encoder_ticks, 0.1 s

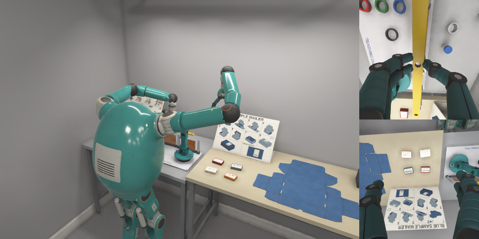R joints 108 109 -66 109 119 -113 -60, 307 -426 447, -1 1 -100, 0 100 1, 126, tips 0 -75 146, 12 74 147, -12 74 147. L joints 99 35 -86 84 -83 79 68, 485 32 167, -2 1 -100, 100 0 -2, 14, tips 0 14 145, 12 -17 147, -12 -17 147. Torso joints 477. Base. Camera -992 -867 985, 80 45 -40, 49 -87 1
3273,3293,1297,3285,3400,759,1367,126,0,-75,146,12,74,147,-12,74,147,3177,2449,1070,3002,1098,2951,2821,14,0,14,145,12,-17,147,-12,-17,147,477,0,0,2048

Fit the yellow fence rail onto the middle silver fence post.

3273,3293,1297,3285,3400,760,1367,126,0,-75,146,12,74,147,-12,74,147,3182,2377,1075,2918,1101,2953,2810,0,0,-6,135,12,0,140,-12,0,140,477,0,0,2048
